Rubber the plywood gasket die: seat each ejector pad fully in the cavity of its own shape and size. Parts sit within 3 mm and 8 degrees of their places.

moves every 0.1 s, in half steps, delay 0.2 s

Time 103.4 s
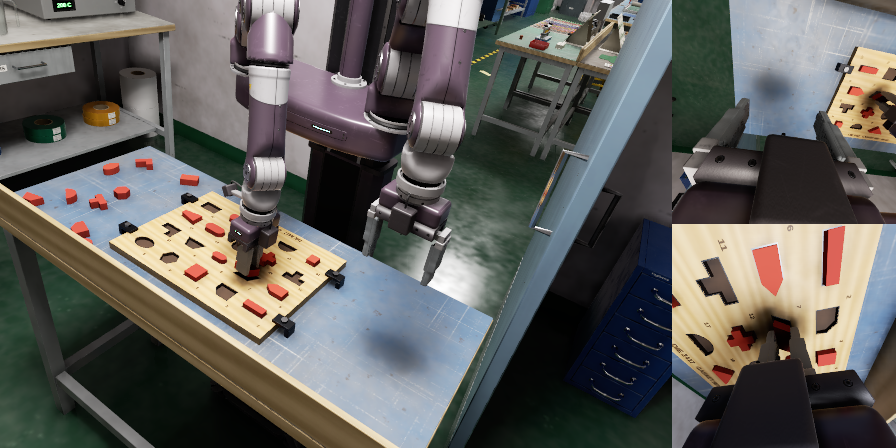C534 R474662437491600502446496416019e474540463 L538615396500600500416500554094e539502438

R504502500
R503504501
R501508502499500498500
R499510503498500489500
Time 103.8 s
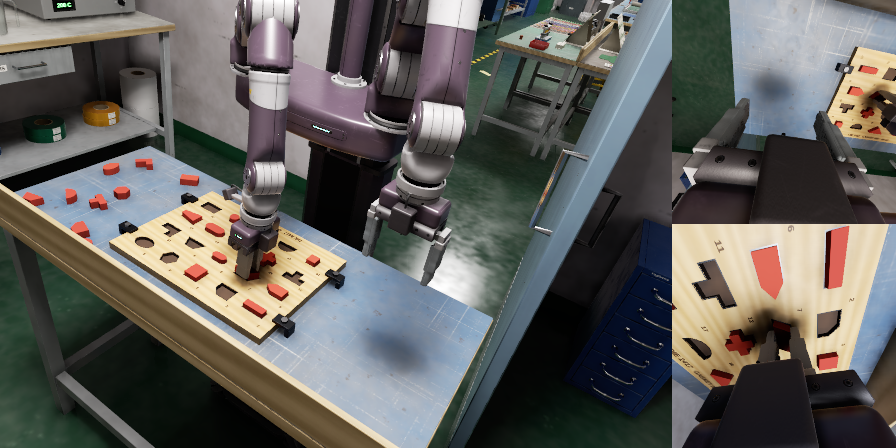C534 R474663437490600502446496416019e474542463 L538615396500600500416500554094e539502438

R497510502497502480500
R497508502498502485500
hold
hold
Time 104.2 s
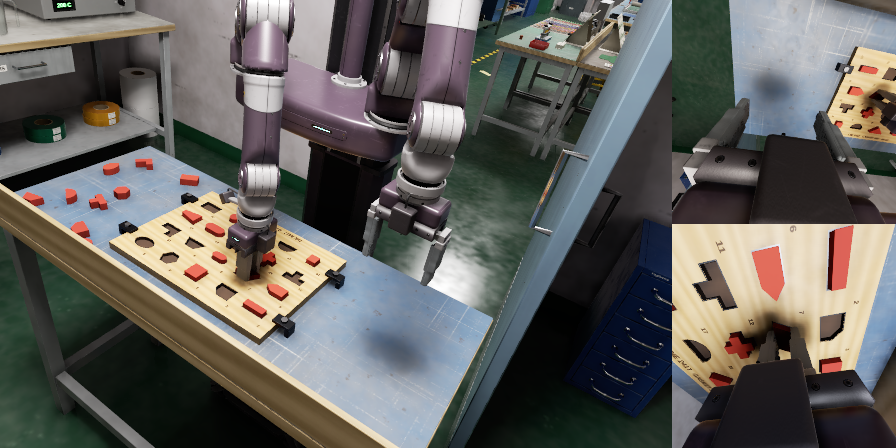C534 R474665437495600501446498416020e471543462 L538615396500600500416500554094e539502438

hold
R497500502500500500511
R498496504
R499480503
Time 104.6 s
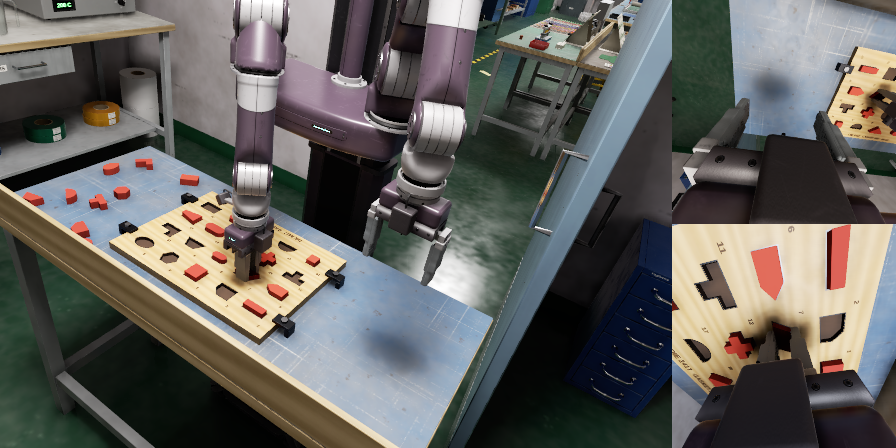C534 R474665437500600500445500416021e470543462 L538615396500600500416500554094e539502438

R498464504
R486464508498502501500
R469476519500504500500
R443486530500508500500
